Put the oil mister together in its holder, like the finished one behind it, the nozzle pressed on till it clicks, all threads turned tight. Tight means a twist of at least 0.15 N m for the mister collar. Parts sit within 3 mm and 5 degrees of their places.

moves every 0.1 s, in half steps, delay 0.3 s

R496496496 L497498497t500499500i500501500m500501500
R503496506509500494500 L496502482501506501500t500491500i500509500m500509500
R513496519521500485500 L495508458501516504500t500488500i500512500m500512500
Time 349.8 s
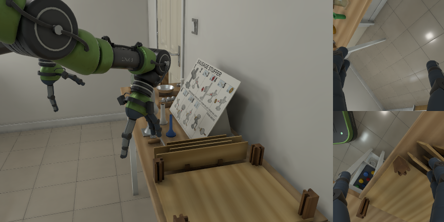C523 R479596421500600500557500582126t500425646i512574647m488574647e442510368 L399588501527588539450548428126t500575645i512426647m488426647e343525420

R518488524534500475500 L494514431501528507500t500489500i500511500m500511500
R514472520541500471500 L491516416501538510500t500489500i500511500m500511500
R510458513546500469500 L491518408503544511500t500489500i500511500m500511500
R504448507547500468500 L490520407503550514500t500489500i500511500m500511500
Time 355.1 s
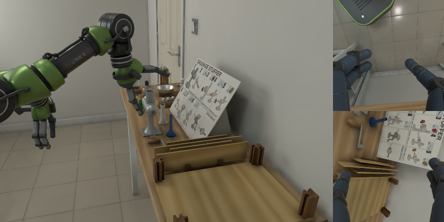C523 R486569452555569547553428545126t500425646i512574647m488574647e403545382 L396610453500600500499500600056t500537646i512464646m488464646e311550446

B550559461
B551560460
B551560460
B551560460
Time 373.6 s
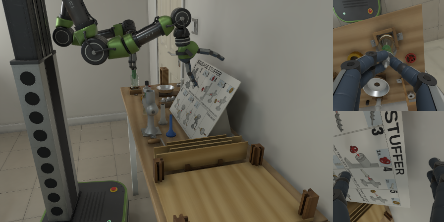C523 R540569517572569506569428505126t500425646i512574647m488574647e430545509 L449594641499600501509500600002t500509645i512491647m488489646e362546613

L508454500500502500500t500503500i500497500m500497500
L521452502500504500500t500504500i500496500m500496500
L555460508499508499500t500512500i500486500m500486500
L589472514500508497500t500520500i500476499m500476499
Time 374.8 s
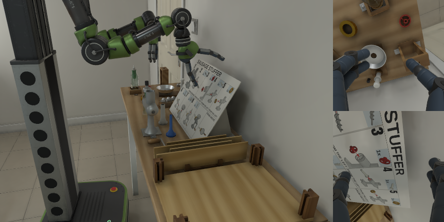C523 R540569517572569505569428505126t500425646i512574647m488574647e430545509 L483584648501600499523500597061t500539646i512461646m488460646e396550617

L593582572500532500500
L566604576500526500500
L540614567501520499500
L522612551501516499500
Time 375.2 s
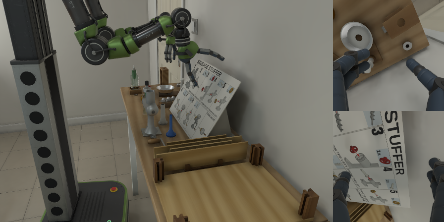C523 R540569517572569506569428505126t500425646i512574647m488574647e430545509 L508587656500600500543500590061t500539646i512461646m488461646e417546622

L510606533501512499500
L501598521501508499500
L498588510
L497574503500502497500
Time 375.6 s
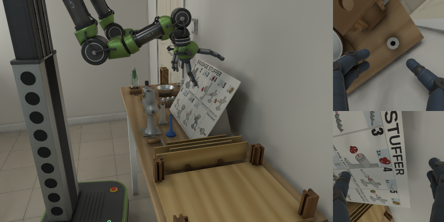C523 R540569517572569506569428506126t500425646i512574647m488574647e430545509 L518605668499600500555501584061t500539646i512461646m488461646e426543627

L497548500
hold
hold
hold
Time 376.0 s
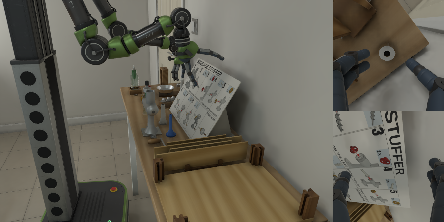C523 R539569517572569506569428506126t500425646i512574647m488574647e430545509 L519621670499600500558501581061t500539646i512461646m488461646e430540630

hold
L497506497t500496500i500504501m500504501
L499514496t500495500i500505501m500505501
L499522496t500495500i500505500m500505500
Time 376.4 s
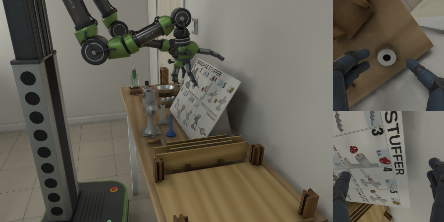C523 R540569517572569505569428506126t500425646i512574647m488574647e430545509 L519624670500600500558500581061t500539646i512461646m488461646e431540630

L500522497t500495500i500505500m500505500
L499522499t500495500i500505500m500505500
L497518497t500495500i500505500m500505500
Lt500495500i500505500m500505500
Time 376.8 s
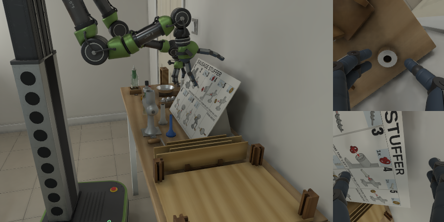C523 R539569517572569506569428506126t500425646i512574647m488574647e430545509 L519626670500600500558500581053t500535646i512465647m488465647e432540630

L499502499t500494500i500505500m500505500
Lt500494500i500506500m500505500
Lt500494500i500506500m500505500
L497498500t500494500i500506500m500505500
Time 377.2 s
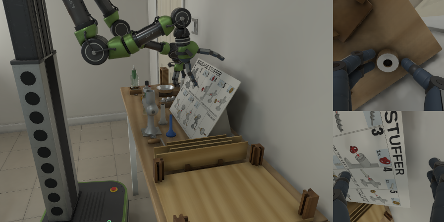C523 R540569517572569505569428506126t500425646i512574647m488574647e430545509 L519630670500600499558500581042t500530646i512470647m488470647e433539631

Lt500498499i500501499m500501499
Lt500494498i500505499m500504499
Lt500489496i500508497m500508498
Lt500486495i500511497m500511497
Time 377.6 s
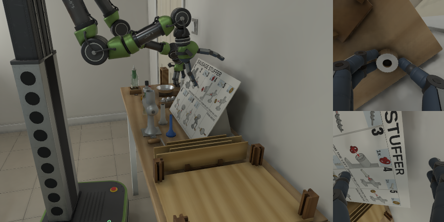C523 R539569517572569506569428506126t500425646i512574647m488574647e430545509 L519630670500600500558500581032t500524646i512475647m488474647e434539631

R496498496t500504500i500496500m500496500 L499494499
R486498477496496501500t500512500i500488500m500488500 L499470499i500511497
R474500450490490501500 L499440499m500511497
R454508413484484504500t500511499i500489499m500489499 L499410499
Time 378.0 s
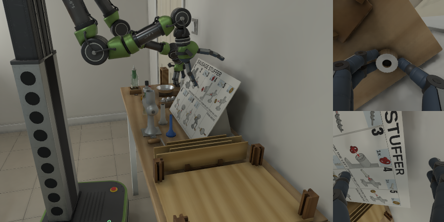C523 R540569517572569505569428506126t500425646i512574647m488574647e430545509 L519630670500600500558500581030t500523645i512476647m488475647e434539631

R436516383480478505500t500511499i500489499m500489499 L494392497500498500500
R422526366479476510500t500511500i500489500m500489500 L487382493500494500500
R416530361476474513500t500512500i500488500m500488500 L475378486500488500500
R414530361476476515500t500513500i500487500m500487500 L454380476500482503500
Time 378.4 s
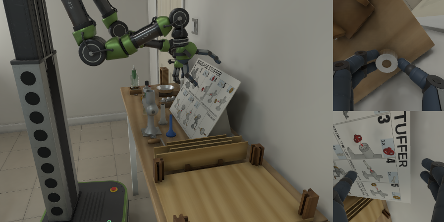C523 R536569510571570506569429512107t500437646i512561647m488561647e427546507 L519622670500600500558500581030t500522645i512476647m488475647e430541629

R411526363476476518500t500512500i500488500m500488500 L430384465500474503500
R407520365477478522500t500512500i500488500m500488500 L399404457499468501500
R401514368479480524500t500512500i500488500m500488500 L373428451499462501500
R395508370480482525500t500512500i500488500m500488500 L356454448497458503500
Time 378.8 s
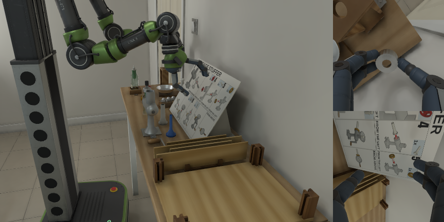C523 R522574487565575507570436532079t500451645i512547647m488547647e418548503 L516602668501600500553500585030t500522645i512476647m488475647e423544627

R392502373481482527500t500504500i500497500m500497500 L349472446497454503500
R391498377483482531500t500516496i500488498m500488498 L346480446499452501500
R387494382484482532500t500502500i500499500m500499500 L346480446500450503500
R384486387487484535500t500514497i500488498m500488498 L349480443500452503500
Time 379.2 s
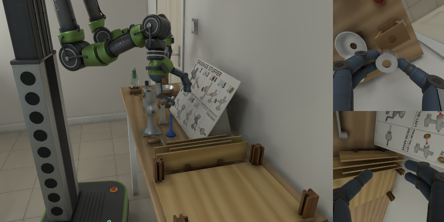C523 R506577464554584505572450548050t500466646i512533647m488533647e412549501 L497588660500600499535500594030t500522645i512476647m488475647e408548621

R381478390488486534500t500498502i500501501m500501501 L355482443499456501500
R378470393490486535500t500497501i500500501m500500501 L375486452500466500500
R375464398493488535500 L400490464500476500500
R375458404495488538500 L438496480500486503500
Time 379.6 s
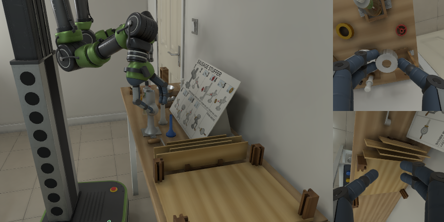C523 R486577443538593502573468560035t500475644i512527646m488527646e411549499 L471584651500600499507501600030t500522645i512476647m488475647e388550616

R378454413497492537500
R395458427497494534500
R417466444498496527500
R449478466
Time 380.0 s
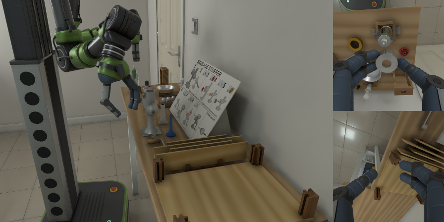C523 R464572426518598501573486567037t500472645i512526647m488526647e412548494 L452582643501600499490501600030t500522645i512476647m488475647e371548613

hold
hold
R497496500499500501500
hold
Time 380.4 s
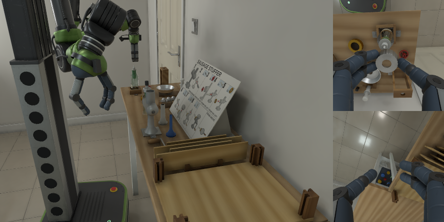C523 R449566415501600501572498569038t500472645i512526647m488526647e414547488 L452582643500600499489501599030t500522645i512476647m488475647e371548613

hold
hold
L497498500
L497498500
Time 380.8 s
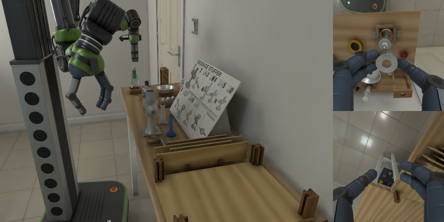C523 R448565414500600500572500569038t500472645i512526647m488526647e414547488 L452582643500600499489501599030t500522645i512476647m488475647e371548613

L499498499t500489497i500512497
R497498503 L500500500 B500500502
L501500499 B500500503
L503500497500502500500 B499500504
L504500496 B499500504
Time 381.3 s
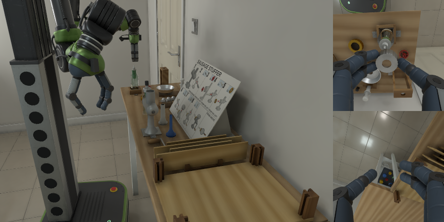C523 R448565414500600500572500569038t500472645i512526647m488526647e414547488 L452582643500600499489501599030t500523645i512476647m488475646e371548613

L506500494 B499500505
L506498494499502499500 B500500506
L509498494499504499500 B499500506
L510498493 B499500507
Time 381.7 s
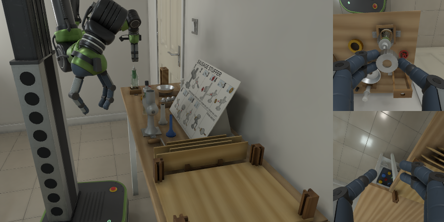C523 R449565415500600500571500570038t500472645i512526647m488526647e414547488 L451582643500600499489501599030t500523645i512476647m488475646e371548614

L511500492500504500500 B499500508
L511500489501504499500 B499500509
L514500489500506500500 B499500510
L516500487 B499500511
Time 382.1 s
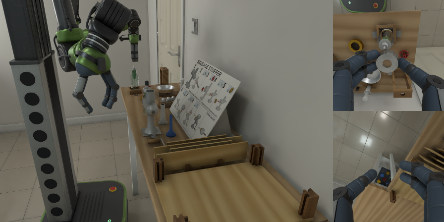C523 R452565416500600500570500572038t500472645i512526647m488526647e415547489 L451582643500600499489501599030t500523645i512476647m488475646e371548614

L516498487500506500500 B499500512
L517500486500506500500 B498500512
L519498485499506499500 B498500513
L520498483499506499500 B498500513
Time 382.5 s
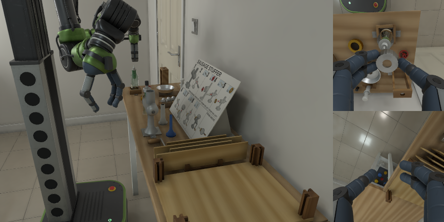C523 R455565419500600500568500574038t500472645i512526647m488526647e417547490 L451582643500600499489501599030t500523645i512476647m488475646e371549615

L520498483499506499500 B499501514
L523500483500508500500 B498501515
L524500482500508500500 B498500516
L526500480500508500500 B498500517
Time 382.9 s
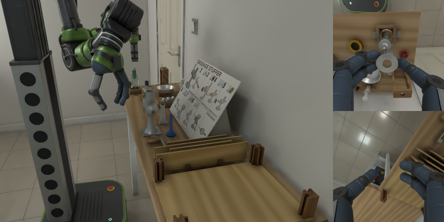C523 R460565422500600500565500576038t500472645i512526647m488526647e419547492 L451582643500600499489501599030t500523645i512476647m488475646e370549616

L524498479500508500500 B498500517
L526498478500508500500 B498500518
L527500479499508499500 B498500518
L528500478499508499500 B498500519
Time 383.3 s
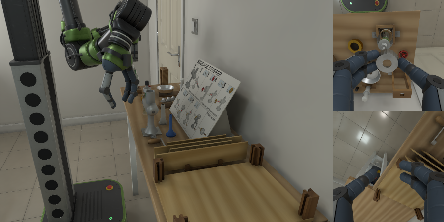C523 R466565426500600500561500579038t500472645i512526647m488526647e421547494 L451582643500600499489501599030t500523645i512476647m488475646e371549617

L530500476499510499500 B497500519
L531498475500510500500 B497500520
L530498473500510500500 B498501521
L531498475500510500500 B498500521
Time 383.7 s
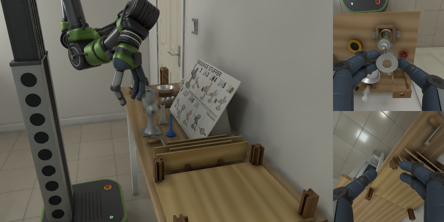C523 R472565431500600500557500582038t500472645i512526647m488526647e423547496 L451582643500600499488501599030t500523645i512476647m488475646e370550617

L534500475499510499500 B497500522
L536500473499510499500 B497500522
L536498471499510499500 B497501523
L534498472500512500500 B497500523
